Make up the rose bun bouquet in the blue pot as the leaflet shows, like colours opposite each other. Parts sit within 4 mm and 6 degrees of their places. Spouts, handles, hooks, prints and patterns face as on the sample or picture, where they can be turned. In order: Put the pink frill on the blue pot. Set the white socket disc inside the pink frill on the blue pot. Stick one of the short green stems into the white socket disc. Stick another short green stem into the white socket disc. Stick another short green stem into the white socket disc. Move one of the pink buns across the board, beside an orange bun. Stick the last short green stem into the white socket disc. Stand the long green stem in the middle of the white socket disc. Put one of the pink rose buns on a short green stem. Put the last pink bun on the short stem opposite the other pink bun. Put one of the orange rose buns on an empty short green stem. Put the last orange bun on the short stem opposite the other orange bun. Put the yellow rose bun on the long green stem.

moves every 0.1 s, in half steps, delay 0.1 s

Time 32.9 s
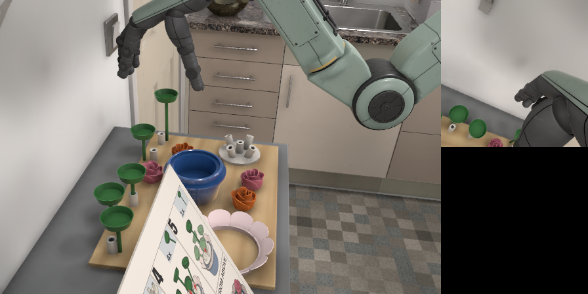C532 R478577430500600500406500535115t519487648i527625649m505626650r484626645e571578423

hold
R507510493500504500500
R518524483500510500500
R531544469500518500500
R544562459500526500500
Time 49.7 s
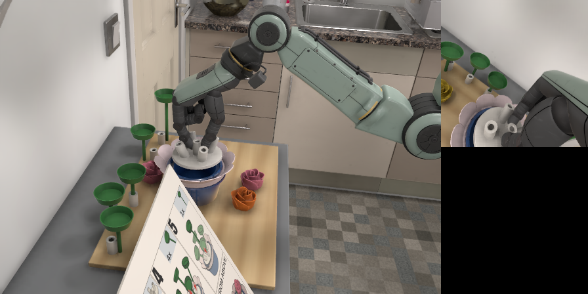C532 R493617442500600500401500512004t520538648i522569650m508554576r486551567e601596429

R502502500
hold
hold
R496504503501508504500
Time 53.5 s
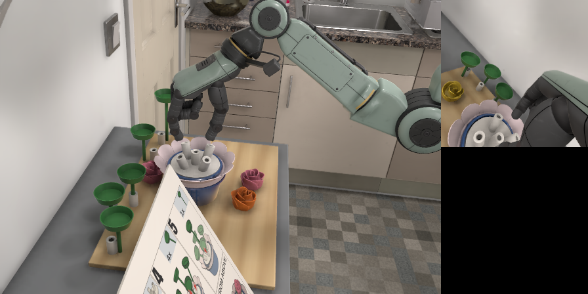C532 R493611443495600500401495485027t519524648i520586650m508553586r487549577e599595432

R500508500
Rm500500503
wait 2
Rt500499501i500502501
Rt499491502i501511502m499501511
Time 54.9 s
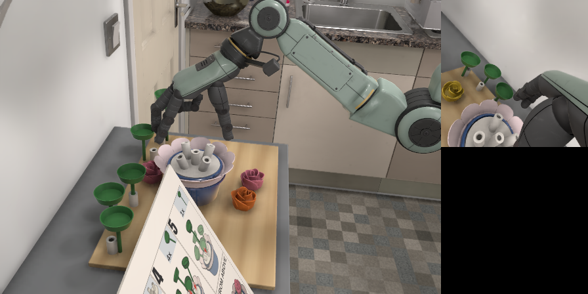C532 R493612442495600499401495484115t520487648i531625649m508623650r487548579e599594432

hold
hold
R489500481500498500500t499505501i500498500m500499500
R476500461t499509501i500494501m500495500
R460500440500496498500t500511501i500491500m500492500
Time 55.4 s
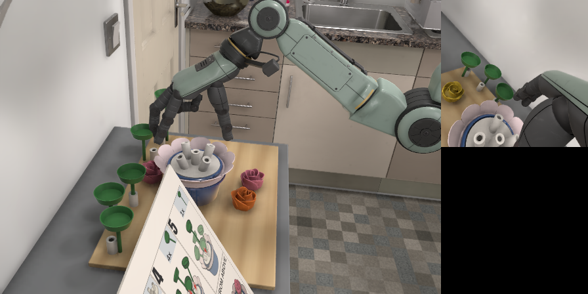C532 R492612441495600499401495484115t520488648i531624649m508626650r487548579e598594432

R447500421500492498500t500511500i500490500m500490500
R442500414500492500500t500511500i500490500m500489500
R442500412500492500500t500505500i500490500m500489500
R443502412500492500500t500505500i500495500m500489500
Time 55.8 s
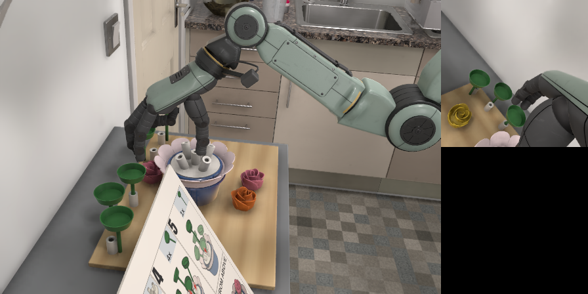C532 R481612425497600499402497479093t520502649i531612650m508615650r487548579e590591428

R443502412500492502500t500504500i500495500m500495500
R444508414500492502500t500502500i500499500m501500500
R449512421500494502500t500506500i500497500m500499500r500500499
R463518443498496500500t500501500i500499500r500500501
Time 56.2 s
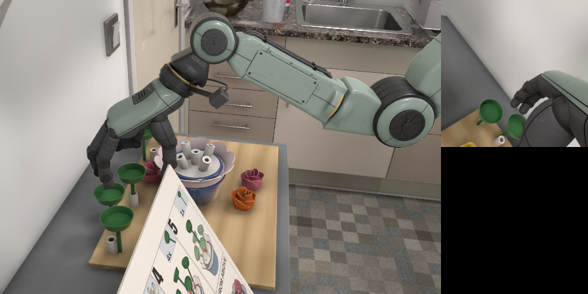C532 R468613406498600500404498473080t520507649i531605650m508606650r487548579e579584420

R477520467498496500500t500503500i500498500r500501500
R490512487t500498500i500499500r500500501
Ri500501500m500499500
Ri500501500
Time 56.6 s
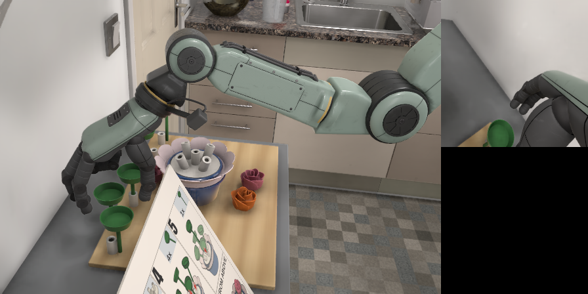C532 R462617397498600499404498471076t520509649i531604650m508605650r487549579e574581417

R500500500500500502500
hold
R500502500t500502500i500498500m500498500
R500512500t500505500i500495500m500495500
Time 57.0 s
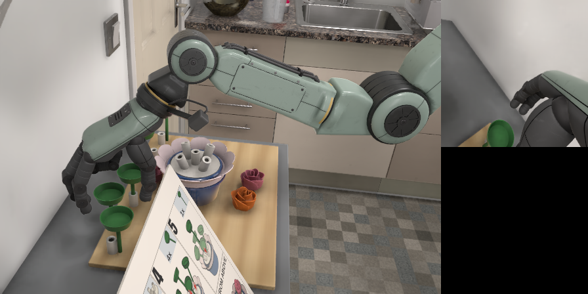C532 R462617397497600499404497471077t520508649i531604650m508604650r487548580e575581417

R500526500t500509500i500491500m500492500
R500534500t500511500i500490500m500490500
R500534500t500511500i500489500m500489500
R500524500t500501500i500499500m500499500
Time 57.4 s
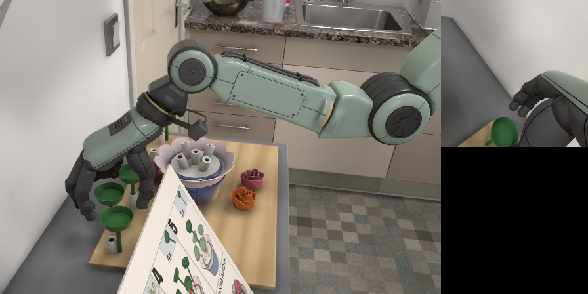C532 R462622397497600499404497471062t520516649i531596650m508597650r487548580e576582417

R500512500t500504500i500498500m500498500r500500498
R500504500t500498500i500498500r500500499
Rt500501500i500498500m500499500
R500500500t500505499i500497499m500497499r500500499
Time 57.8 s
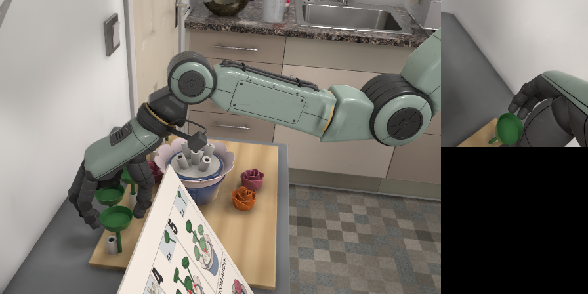C532 R462625397497600499404497471053t520520649i531592650m508593650r487548579e576582417

Rt500511498i500497499m500496499r500500496
Rt501511499i499496500m500495499
Rt501511499i499494500m500494499r500500496
Rm500493499r500500497
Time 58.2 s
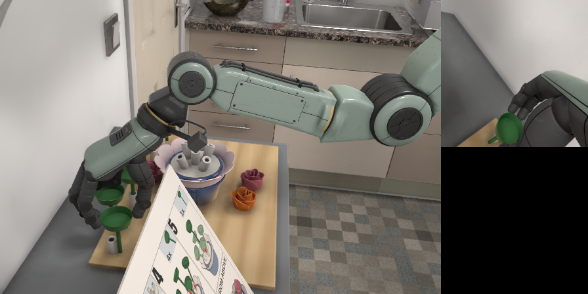C532 R462625397497600499404497471050t520522648i531591650m508592650r487548576e576582417

R500496500t500510499i500493499r500500497
R500480500r500501497
R500462500
R502448502t500512498i499495499r500501497
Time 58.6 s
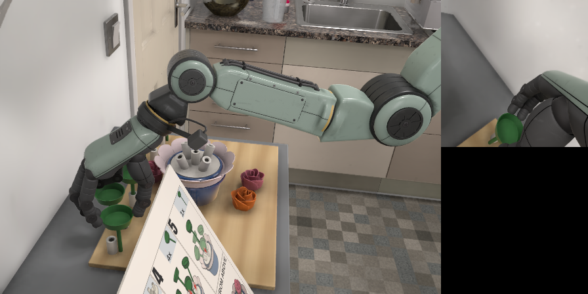C532 R462624397497600499404497471050t520521649i531590650m508591650r487549572e576582417

R507444505502502502500
R527448516505508505500
R551456528507514509500r500501498
R567460540512516510500
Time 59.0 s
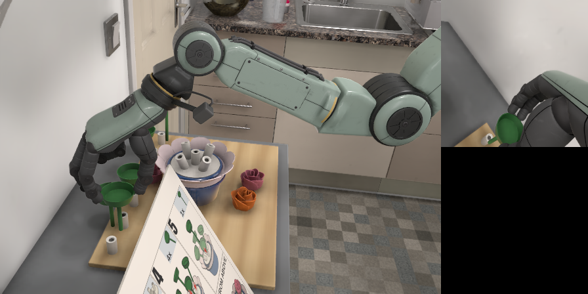C532 R465612398495600501404495473050t520522649i531590650m508591650r487550569e577583417

R579464548512518512500
R581470550512518512500
R581472550514518510500
R581474552514518510500
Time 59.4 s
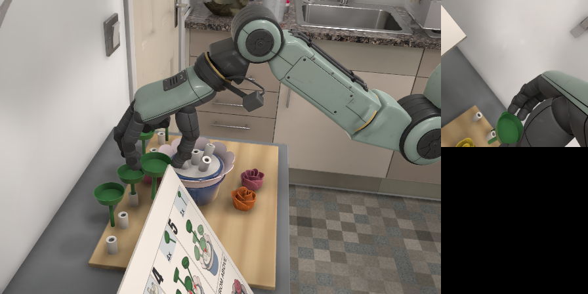C532 R481603409485598511402487486049t520522649i531590650m508591650r487551568e593592418

R579478552514520512500
R577482553514520512500
R571488550512518512500
R551500541509514509500
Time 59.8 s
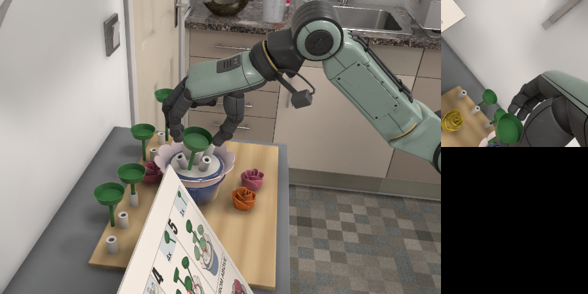C532 R498598420478595522403478498049t520522649i531590650m508591650r487551568e610599419

R529510528509510505500
R512510514506506501500
R503504504
hold
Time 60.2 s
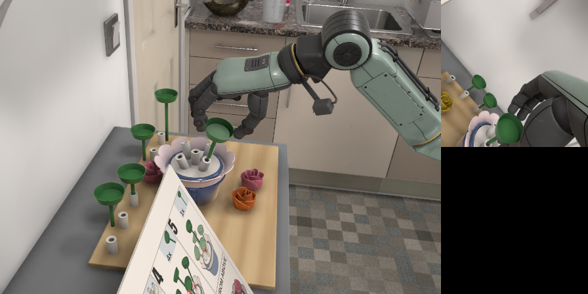C532 R505598427475592530404473504049t520522649i531590650m508591650r487551568e620601420

hold
R500504500505500503500
R498508500507500505500
R496512503
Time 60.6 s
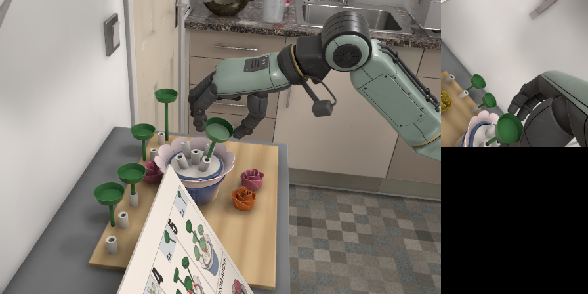C532 R505599427474592531404472504049t520522649i531590650m508591650r487551568e621601420

R497514505
R497516505
R497518505
R495524509
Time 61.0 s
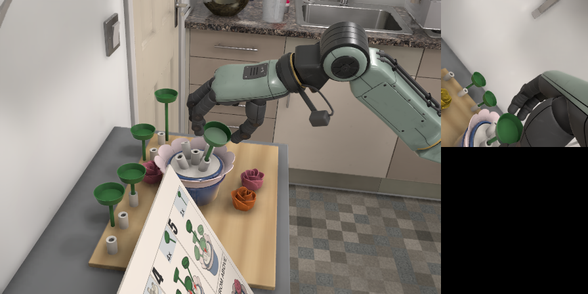C532 R504602428473591533404471504049t520522649i531590650m508591650r487551568e622602420

R493528509
R493526509
R495520507
R497514505
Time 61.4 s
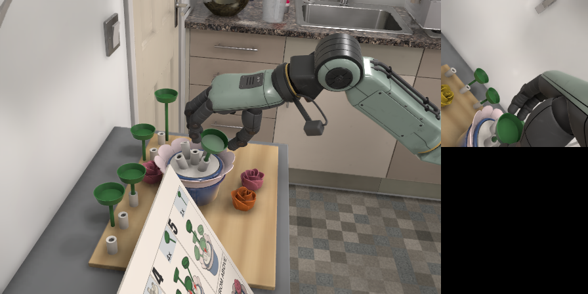C532 R503607430473591533404471504049t520522648i531590650m508591650r487551568e624602421

hold
Rt501511499r500501500
R498506502
hold
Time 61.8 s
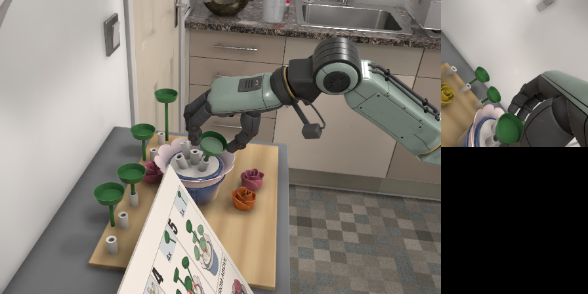C532 R503608430473591533405470504049t520522649i531590650m508591650r487551567e624602421

hold
R500502500
R500498500
R500498500
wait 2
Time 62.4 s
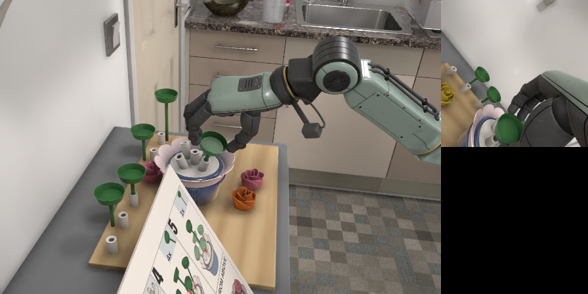C532 R503608430474591533404471504050t520521649i531590650m508591650r487552567e624602421

R500500500500498500500t500506499i500497500m500497499
R500500500502496500500t500499500i500499500m500499500
Ri500501500m500501500
hold
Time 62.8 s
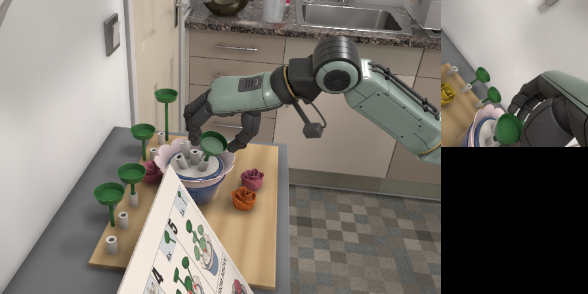C532 R503608430473591533404471502051t520520649i531590650m508591650r487552568e624602421

Rt501500500i500502500m500502500
Rt500499500
Rt500495500i500505500m500505500r500500501
R500496500t500492500i500508500m500508500r500498505
R503482495t500490500i500511500m500510500r500497508
R506468489m500508500r500497508
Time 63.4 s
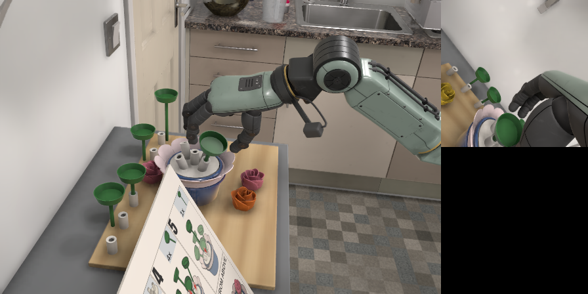C532 R503607430473591533404471502065t520514649i531597650m508598650r487550570e624602421

R502464486498502498500i500505500r500499507
R489468483495504497500
R460480480489506494500r500500503
R434496478484510490500
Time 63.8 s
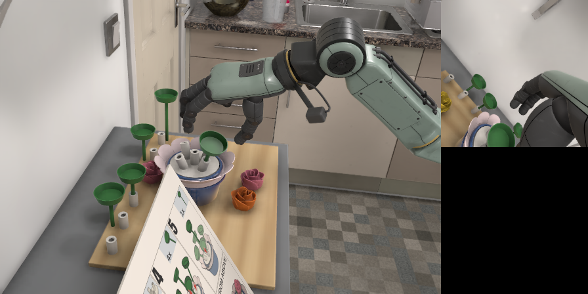C532 R502600426475592531404472504077t520508649i531604650m508604650r487548579e619601420

R415508477484512490500
R407514476482514491500
R407516476482514491500
R407518478483512493500
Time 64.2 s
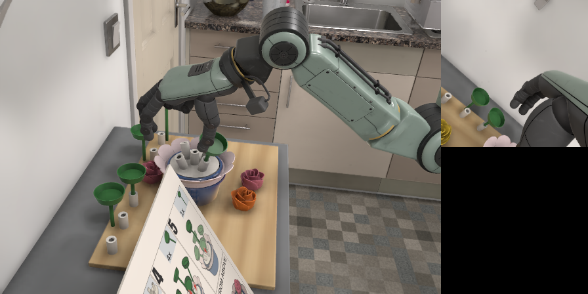C532 R483602421486597520403482517077t520508649i531604650m508604650r487548580e599595417

R410524480483512493500
R412530482483514493500
R418538483483514493500
R431546485483512495500
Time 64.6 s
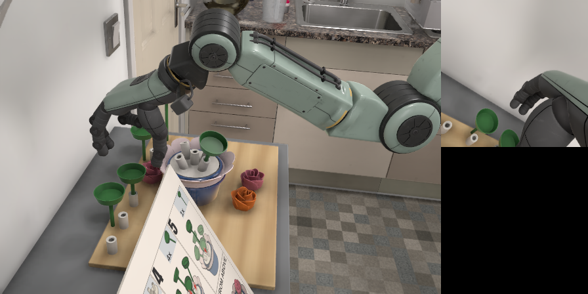C532 R464608416495599509405492529077t520508649i531604650m508604650r487548580e580584415

R456544491487508496500
R481534497492504499500
R496518501
R502508502
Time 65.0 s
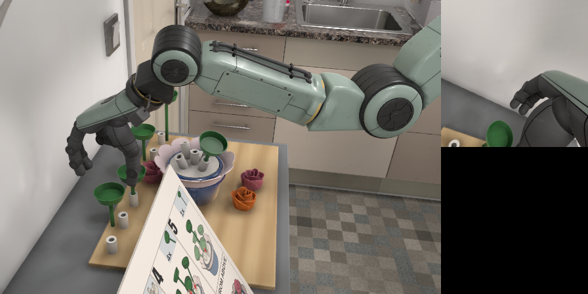C532 R456616413499600501406498534077t520508649i531604650m508604650r487548580e570577415

R500502500
R500500500500502500500
R500500500
hold
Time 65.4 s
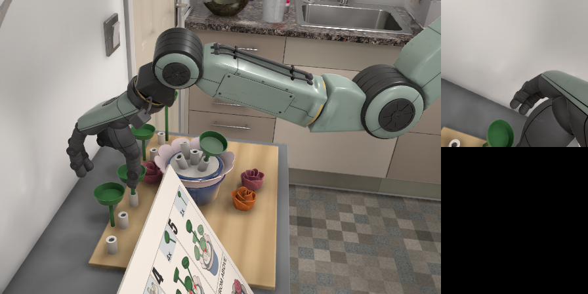C532 R456617413498600501406498535077t520508649i531604650m508604650r487548580e571578415

R500502500t500502500i500498500m500498500
R500512500t500505500i500495500m500495500
R500526500t500508500i500491500m500491500
R500534500t499511500i500489500m500490500
R500534502t499511500i500489500m500489500
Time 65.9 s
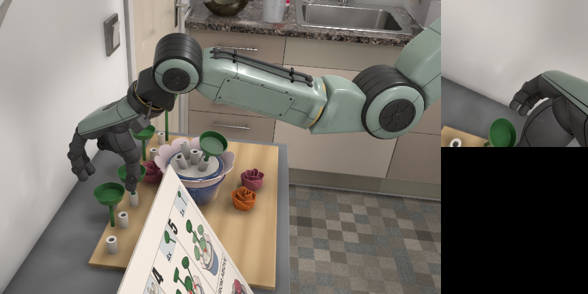C532 R456620413498600501406498535068t520512649i531599650m508600650r487548580e571578415

R500522502t500509500i500495500m500495500
R500512500t500502500i500496500m500495500
R500506500t500499500i500499500m500499500
Rt500503499i499496499m500497499r500500498
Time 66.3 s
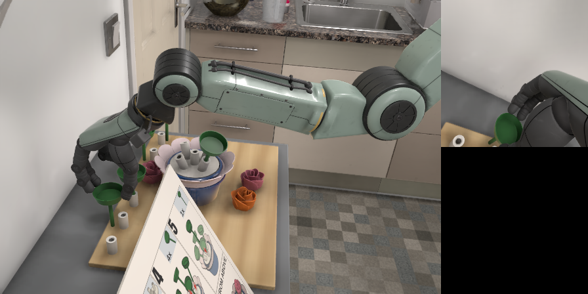C532 R456625413498600501406498535050t519521649i531591650m508591650r487548580e572578415

Rt501505499r500500497
Rt501507499m500497499r500500496
Ri500497500r500500496
hold
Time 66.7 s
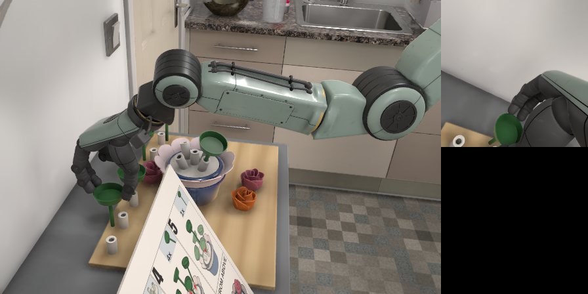C532 R456625413498600501406498535050t519520648i530589649m508589649r487548577e572578415

Rr500501498
R500500500r500501498
R502484500
R502462500
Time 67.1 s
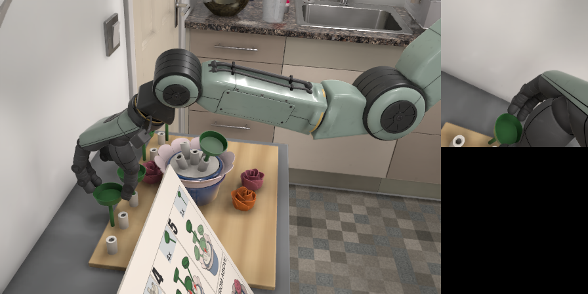C532 R456624413498600501406498535048t520522648i531589650m508589649r487549573e572578415

R500436500504502497500t500505500i500497500m500496500
R503414504505504493500t500504500i500497500r500501499
R516410512510510488500t499498501i500502501m500501501r500499507
R530418522516516483500r500499507
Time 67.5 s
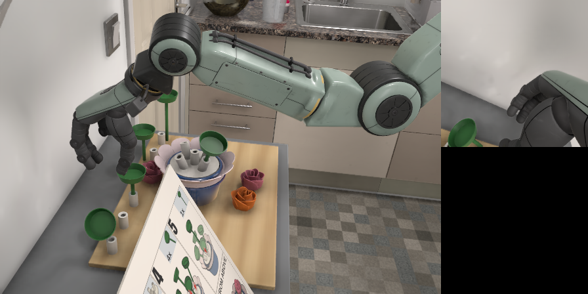C532 R457609414501600504407500538037t520529648i530584650m508584649r487550572e569576415

R530448522514512486500i500503500
R516480512r500500502
R505498503501502496500
hold
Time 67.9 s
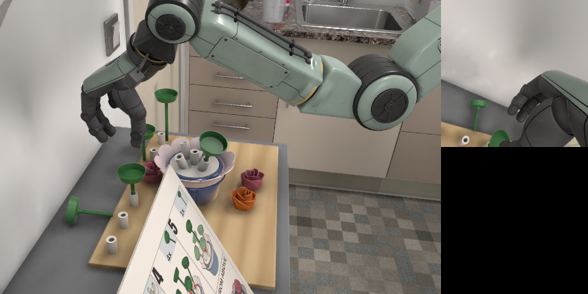C532 R462600418509599511410503544043t519525649i530588650m508587650r487548579e566573413

hold
hold
hold
hold
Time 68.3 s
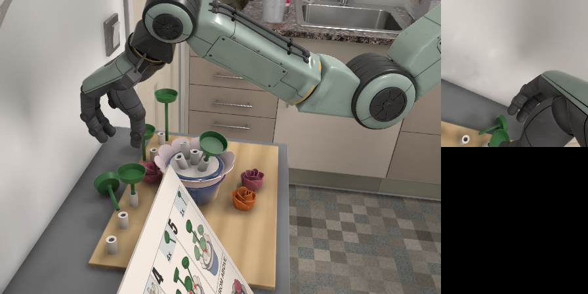C532 R462600418510599511410504544043t519525649i531588650m508587650r487548579e565572413

hold
hold
hold
hold
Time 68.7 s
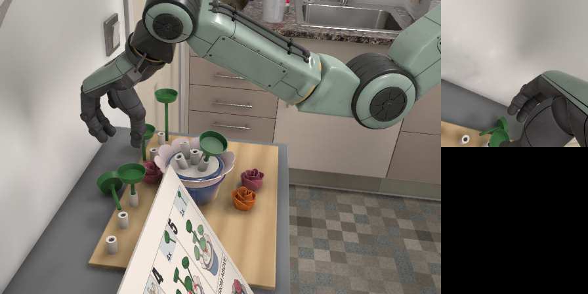C532 R462600418510599511410504544043t519525649i531588650m508587650r487548579e565572413

R503516516497504505500t500499500m500501500
R505534534493510509500t500496500i500504500m500504500
R510556549492516511500t500492500i500507500m500508500
R508566553490518514500t500490500i500510500m500510500
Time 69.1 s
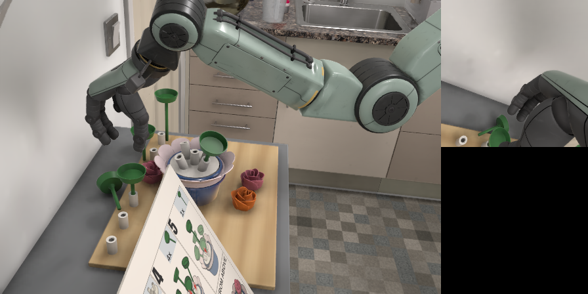C532 R462605423505600507413501549047t519523649i531590650m508589650r487548579e567575415

R507562541492516511500t500489500i500511500m500511500
R503544522495510509500t500490500i500510500m500510500
R503524508499504504500
hold
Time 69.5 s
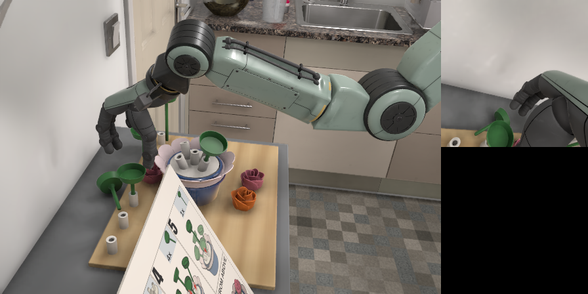C532 R463617430499600501418498557073t519511649i531602650m508602650r487548580e574581419

R500500500
hold
R500502500t500502500i500498500m500498500
R500512500t500506500i500494500m500495500
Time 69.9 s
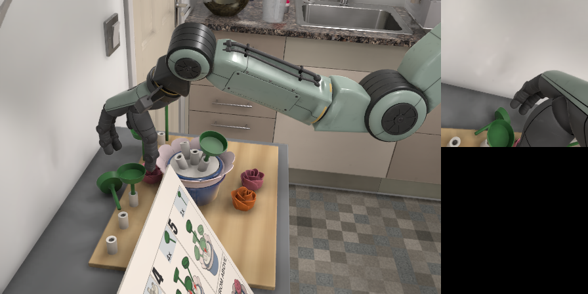C532 R463617430499600501418498557076t519509649i531604650m508604650r487548580e575581419

R500526500t500509500i500491500m500491500
R500532500t500511500i500489500m500489500
R500534502t500510500i500489500m500489500
R500524502t500508500i500495500m500495500
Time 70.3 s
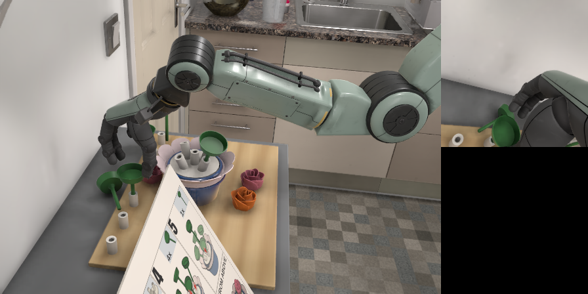C532 R463623430499600502418498557056t519518649i531594650m508594650r487548580e576582419

R500512500t500502500i500496500m500495500
Ri500499500m500499500
Rt501504499i500497500m500497499r500500498
Rt501505499m500499499r500500496
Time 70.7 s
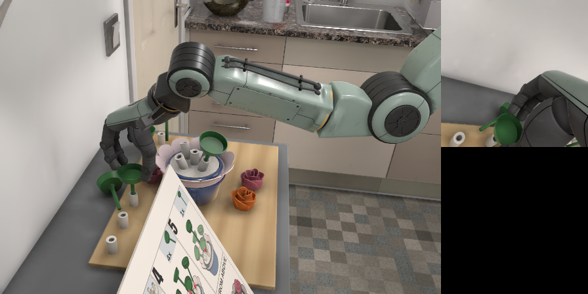C532 R463625430498600502418498557051t519520649i531590650m508590650r487548579e576582419

R500506500t501507499i500496500m500496499
Rr500500497
Rr500501497
hold
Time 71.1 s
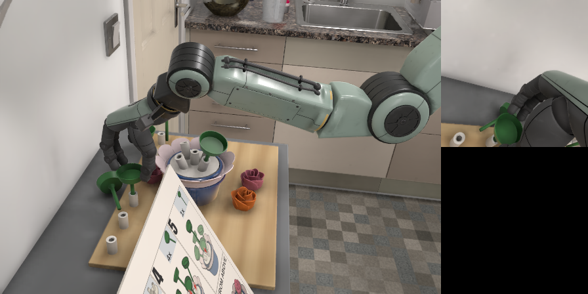C532 R463625430498600502418498557049t520521649i531590650m508589650r487548575e576582419

R500502500
R500486500
R502464500
R502434500498500502500t500506499i499496499m500496499r500500499
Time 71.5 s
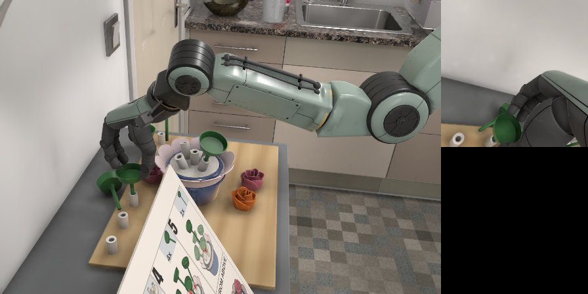C532 R463623430498600502418498558043t520525648i531587650m508587649r487549573e576582419

R507412503497498505500t499499501i500501500m500502501r500499506
R522406513495494509500m500502501
R538416520494490511500
R529452518495492507500t500499500r500500502
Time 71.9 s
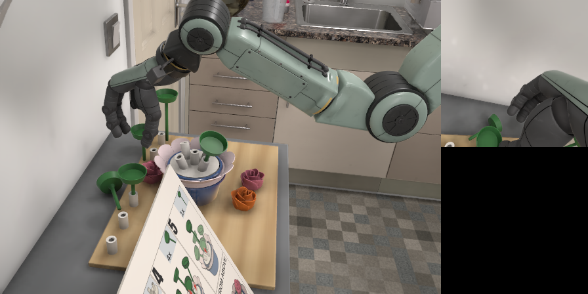C532 R466604432493600499417495555043t519525649i531587650m508587650r487548578e576582420

hold
R500502502
R498502498
hold
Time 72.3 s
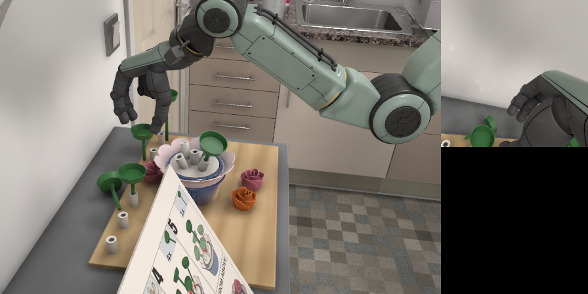C532 R469600433491600497415494553044t519525649i531587650m508587650r487548579e579584422

hold
hold
hold
hold
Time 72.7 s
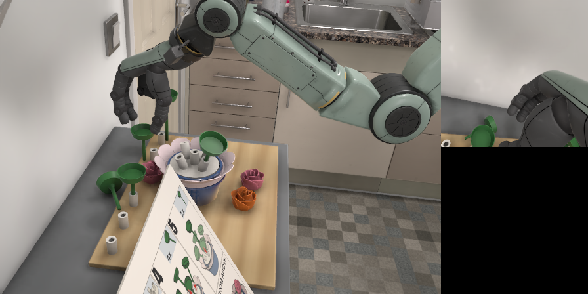C532 R469600433491600497415494553044t519525649i531587650m508587650r487548579e579584422

hold
hold
hold
R493518497502502498500t500499500i500501500m500501500
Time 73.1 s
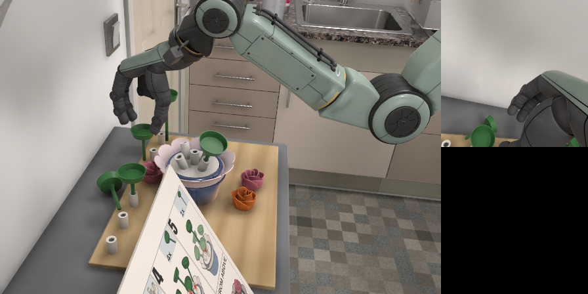C532 R469600433491600497415494553044t519525649i531587650m508587650r487548579e579584422

R487542492503504495500t500495500i500505500m500505500
R480564487503506493500t500492500i500508500m500508500
R475574486505506493500t500490500i500510500m500510500
R482564489505506495500t500489500i500511500m500511500
